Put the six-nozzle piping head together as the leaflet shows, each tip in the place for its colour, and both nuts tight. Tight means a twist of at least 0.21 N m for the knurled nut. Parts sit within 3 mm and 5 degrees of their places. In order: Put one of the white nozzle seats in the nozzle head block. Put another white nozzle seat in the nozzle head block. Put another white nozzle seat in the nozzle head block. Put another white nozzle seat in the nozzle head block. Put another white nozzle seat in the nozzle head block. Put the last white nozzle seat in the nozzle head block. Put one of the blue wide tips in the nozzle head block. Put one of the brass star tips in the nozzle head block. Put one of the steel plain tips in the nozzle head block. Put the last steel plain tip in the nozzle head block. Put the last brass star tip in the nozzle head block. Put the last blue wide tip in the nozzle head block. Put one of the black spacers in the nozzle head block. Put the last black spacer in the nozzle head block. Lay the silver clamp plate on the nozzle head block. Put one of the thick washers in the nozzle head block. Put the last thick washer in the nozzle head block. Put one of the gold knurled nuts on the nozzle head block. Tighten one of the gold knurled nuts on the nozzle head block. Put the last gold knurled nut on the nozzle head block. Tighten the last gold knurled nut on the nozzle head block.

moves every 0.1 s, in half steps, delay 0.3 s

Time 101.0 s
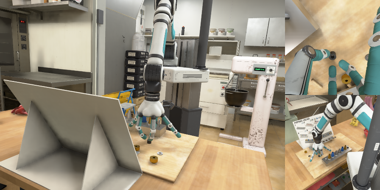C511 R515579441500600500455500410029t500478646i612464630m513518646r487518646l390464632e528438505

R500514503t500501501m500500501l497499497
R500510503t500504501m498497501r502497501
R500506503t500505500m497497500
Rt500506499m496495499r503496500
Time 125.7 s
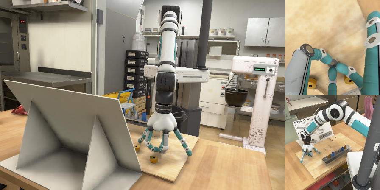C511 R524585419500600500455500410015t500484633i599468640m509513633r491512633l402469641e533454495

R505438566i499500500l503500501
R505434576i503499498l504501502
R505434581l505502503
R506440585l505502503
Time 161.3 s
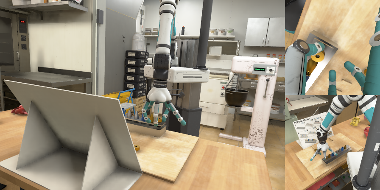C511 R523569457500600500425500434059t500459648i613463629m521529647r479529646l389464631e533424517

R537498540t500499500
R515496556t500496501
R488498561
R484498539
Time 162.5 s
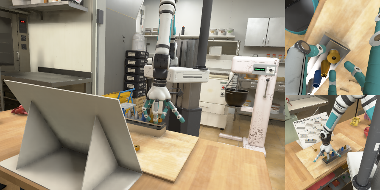C511 R522569466500600500425500434055t500465646i613463629m521529647r479529646l389464631e532420521

R529498498
R530498490
R527498480
R514498472t500503499
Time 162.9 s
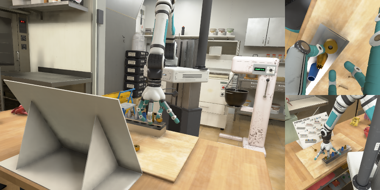C511 R519569464500600501425500434055t500464646i613463629m521529647r479529646l389464631e530422520

R500498470t500505499
R485496474t500506499
R477496480t500507498
R488498484t500509498
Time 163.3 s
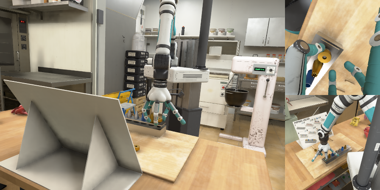C511 R524569461499600501425500434058t500461647i613463629m521529647r479529646l389464631e533423518

R507498490t500510497
R528498511t500504499
R537498540t500499500
R516498558t500496501
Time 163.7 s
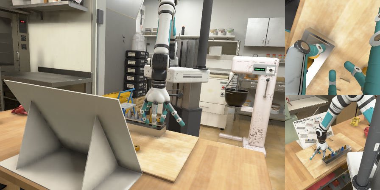C511 R522569455500600500425500434055t500465646i613463629m521529647r479529646l389464631e532425516

R484498562
R456498538
R446498511
R466500491
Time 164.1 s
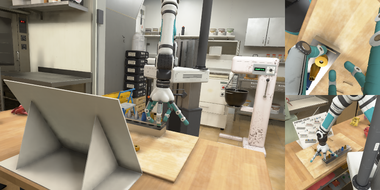C511 R527569462499600500425500434054t500467646i613463629m521529647r479529646l389464631e534422519

R492500483
R516498488
R529498498
R531498492
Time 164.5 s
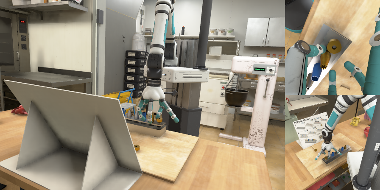C511 R518569465500600500425500434055t500465646i613463629m521529647r479529646l389464631e530421520

R527498480t500502500
R514498472
R499498468t500504499
R485496474t500506498
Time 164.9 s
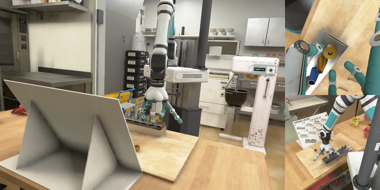C511 R522569464500600501425500433057t500462647i613463629m521529647r479529646l389464631e532422519

R477496480t500507498
R490498483t500509498
R507498490t500510497
R527498512t500505499
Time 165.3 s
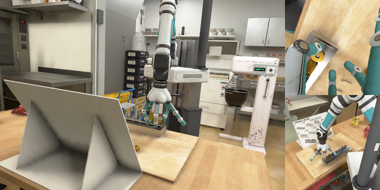C511 R523569457500600500425500434059t500459648i613463629m521529647r479529646l389464631e533424517

R537498540t500499500
R516496558t500496501
R483498560
R456500538
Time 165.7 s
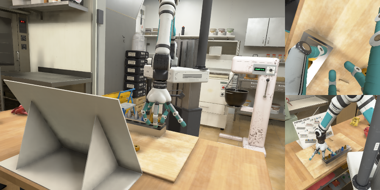C511 R524569456500600500425500434052t500469645i613463629m521529647r479529646l389464631e533424516

R447500509
R466500491
R492498483
R516498491
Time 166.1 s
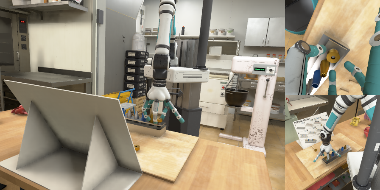C511 R522569466500600500425500434055t500465646i613463629m521529647r479529646l389464631e532420521

R529498498
R533496490
R527498480
R514498472
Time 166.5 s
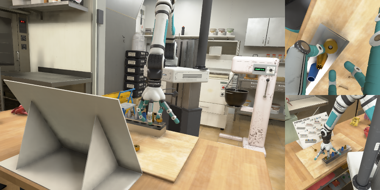C511 R519569464500600501425500434055t500464646i613463629m521529647r479529646l389464631e530422519

R499498468t500504499
R485498474t500505499
R477498480t500507499
R488498484t500509498
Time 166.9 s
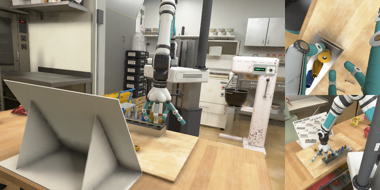C511 R524569461499600501425500434058t500461647i613463629m521529647r479529646l389464631e533423518

R507498490t500510498
R527498512t500507498
R537498540t500500499
R516496558t500497500
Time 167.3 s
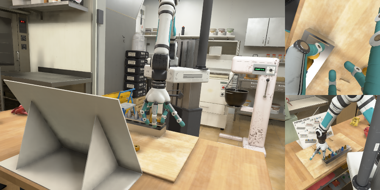C511 R522569455500600500425500434056t500463647i613463629m521529647r479529646l389464631e532425516

R488498561t500496501
R484498539
R492498513
hold
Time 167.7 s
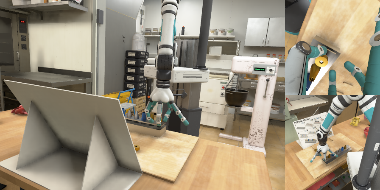C511 R527569462499600500425500434053t500467646i613463629m521529647r479529646l389464631e534422519

hold
R506498501505466504500t500501500m499499500r501499500l499499499
R510498500510434507500t500505500m497496500r503497500
R512498499512424509500r505494500
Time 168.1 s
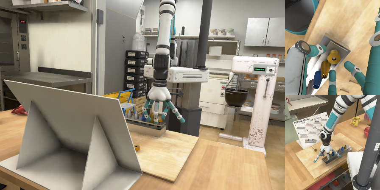C511 R524569466500600500425500434055t500465646i613463629m521529647r479529646l389464630e533420521

R510498500510422510500t500505500m497496500r502497500l499500499
R508498501508422511500t500505500m497496500r502496500
R507500502507424512500t500505500m497496500r502496500
R505500504504424515500t500505500m497496500r503497500
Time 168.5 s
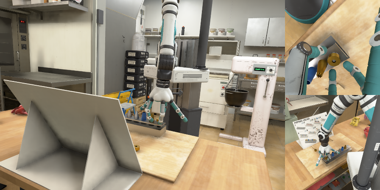C511 R526569466494600505456502410048t500469646i613463629m519526647r481526646l388463630e536421519

R505498504501430514500t500505500m497496500r503497500
R502498503500456510500t500505500m497496500r503497500
Rt500505500m497496500r503496500
R500500503t500505500m497496500r503496500
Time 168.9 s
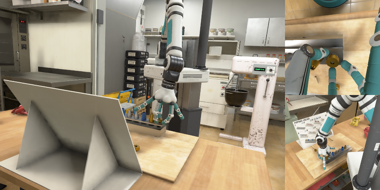C511 R527569466482598503514506401036t500475646i613463629m516522647r484522646l389464631e540421519

Rt500499500m497496500r503496500
Rt500499500r501498500
Rt500511495i498501501m495493496r505493496l499500499
Rt500522488i496502504m490487490r509487491l502501502
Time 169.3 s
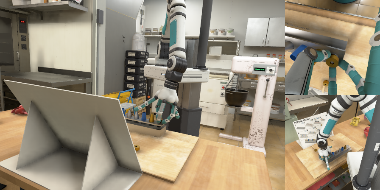C511 R527569466477597499533507406026t500480647i613463629m513517647r487518647l389464631e542421519

Rt500527482i493502506m487482485r513482486l505502504
Rt500525483i493502505l507502505
R500498500500502500500i494502505m488482487r512481487l506502505
R500496500500516500500t500524484i494502504m489482487l506502504
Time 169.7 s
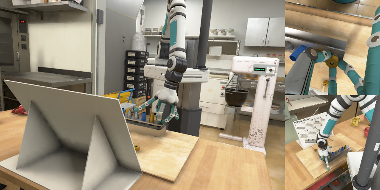C511 R527570466477597499533507406022t500482646i609465633m510515646r489516646l391465633e542421519

R500496500500532500500i494502504l506502504
R499498498500540500500
R498498501500540500500i495502503m487483487r509480487l506502504
R498496501500538500500i495502503m486484488l506502504
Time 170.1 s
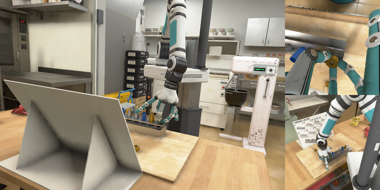C511 R527570466477597501524507403021t500482646i601467639m511514646r490517646l399467639e542421519

R498496501500538500500
R498498501500536500500i496501502l502500501
R498498501500536500500
R498496501500534500500i497501501m484485488r507479488
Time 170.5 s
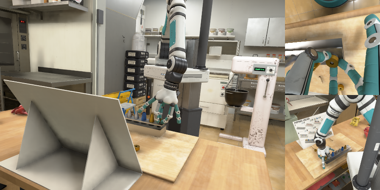C511 R527570466479597508495507400021t500482646i595469643m512513646r491517646l406469643e541423517

R498496501500534500500
R498498501500532500500i497501501l500501500
R497496502500532500500
R497496502500532500500
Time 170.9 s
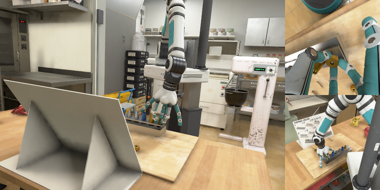C511 R527570466482597513469507405021t500482646i591470644m513513646r491517646l407469644e540424516

R498496504500530500500m484486487r507479487l501500500
R498496504500528500500
R498496504500528500500t501524484l502500501
R498496504500528500500t501524484m483486487r506478487l503501501
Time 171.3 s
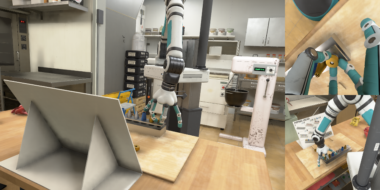C511 R527570466486597517447507416021t500482646i589471645m513513646r491517646l407470644e539425514

R498496504500524500500
R498496504500514500500
hold
Rt501524484r511483488
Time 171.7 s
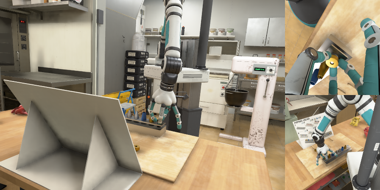C511 R527570466490598520430507429021t500482646i589471645m512513646r490516646l410471645e538426514

hold
Rt501519489m488488491r509487492
R500496503500502500500t500507497m495496498r503495498
R500494503t500499500m499500500r499500500
Rm500501500
R501498502501496502500t500500499r499500499
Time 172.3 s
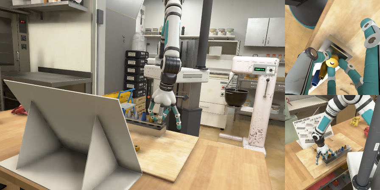C511 R527570466490598520428507431021t500482646i589471645m513513646r487513645l411471645e537426514

R501498502501474502500t500500499m499501499r499501499
R502498503500450500500t500498499m501502499r498503500
R504498505500428500500t500497499m502503499r498503500
R504498505500414500500t500497499
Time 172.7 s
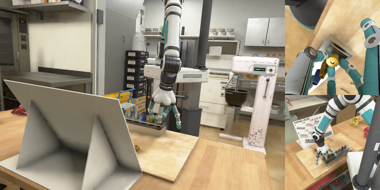C511 R527569466490597520428507431025t500480647i589471645m515515647r486514646l411471645e537426514

R504498505500410500500t500498500i502499499r500501500l498499499
R502498506500412500500t500500501i524492484m498502501r502502501l476492484
R501500504500424500500t500502501m497499501r504500501
R501500504500440500500t500503501
